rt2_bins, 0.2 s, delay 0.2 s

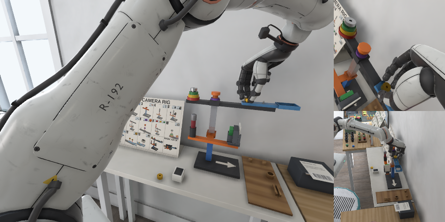R 727 -84 354, -2 3 -100, 66 75 1, 22, tips 27 44 176, 33 91 178, 2 84 177, -14 59 88, -31 57 79. Camera 74 -211 481, 72 62 -31, 65 -76 1

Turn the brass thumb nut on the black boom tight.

0 128 128 128 128 128 128 202 125 127 128 129 128 128 131 132 128 128 126 131 129 127 131
